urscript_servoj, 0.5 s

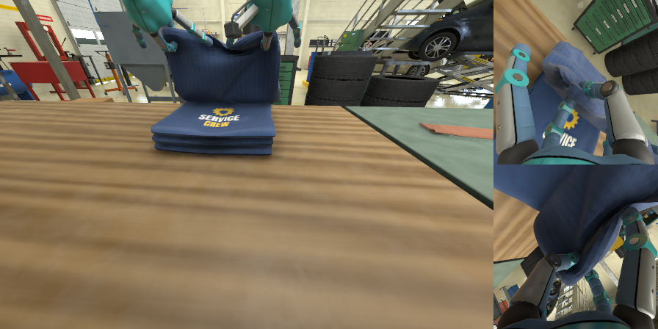R joints 97 32 -82 91 43 -75 89, 622 -37 208, 82 1 -57, 57 1 82, 3, tips 0 -1 121, 75 0 122, 0 15 122, -75 0 122. L joints 105 54 -101 102 -134 54 91, 638 169 208, 82 -5 -57, 57 -3 82, 3, tips 0 14 123, 75 0 122, 0 -3 120, -83 0 119. Torso joints 403. Base. Head 0 34. Camera 166 0 192, 82 0 -57, 0 -100 0
servoj([1.7014, 0.5600, -1.4381, 1.5917, 0.7523, -1.3070, 1.5572]) # right
rq_move(249) # right
set_thumb([0.000, -0.001, 0.121]) # right
set_index([0.075, 0.000, 0.122]) # right
set_middle([0.000, 0.015, 0.122]) # right
set_ring([-0.075, 0.000, 0.122]) # right
servoj([1.8328, 0.9345, -1.7541, 1.7769, -2.3331, 0.9420, 1.5936]) # left
rq_move(249) # left
set_thumb([0.000, 0.014, 0.123]) # left
set_index([0.075, 0.000, 0.122]) # left
set_middle([0.000, -0.003, 0.120]) # left
set_ring([-0.083, 0.000, 0.119]) # left
set_torso([0.403])
set_base([0.000, 0.000, 0.0000])
set_head([0.0005, 0.6011])

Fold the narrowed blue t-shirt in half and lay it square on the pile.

servoj([1.6900, 0.5569, -1.4537, 1.6587, 0.7805, -1.3566, 1.6177]) # right
rq_move(255) # right
set_thumb([0.000, 0.019, 0.105]) # right
set_index([0.076, 0.000, 0.121]) # right
set_middle([0.000, -0.016, 0.099]) # right
servoj([1.8311, 0.9506, -1.7757, 1.8528, -2.3102, 0.9640, 1.6240]) # left
rq_move(255) # left
set_thumb([0.000, -0.009, 0.107]) # left
set_middle([0.000, 0.024, 0.097]) # left
set_ring([-0.085, 0.000, 0.117]) # left
